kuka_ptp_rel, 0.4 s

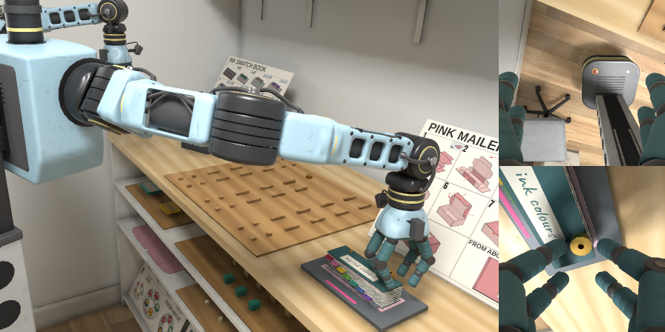R joints 56 97 -73 75 93 -77 19, 322 -663 68, -6 -6 -100, 77 -64 0, 26, tips 18 -21 131, 19 21 131, -19 21 131, -19 -21 131. L joints 109 59 -92 115 -75 99 -33, 416 222 237, 0 0 -100, 0 -100 0, 112, tips 19 66 131, 19 -66 131, -19 -66 131, -19 66 131. Torso joints 661. Base. Camera -401 -877 538, 74 56 -36, 62 -79 4

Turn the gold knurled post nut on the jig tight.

R: PTP_REL {A1 5.18, A2 -0.23, A3 -4.41, A4 -0.45, A5 1.10, A6 2.94, A7 -48.47}
R: GRIP(26.8)
L: PTP_REL {A1 -0.15, A2 0.01, A3 0.13, A4 0.00, A5 -0.06, A6 0.03, A7 0.00}
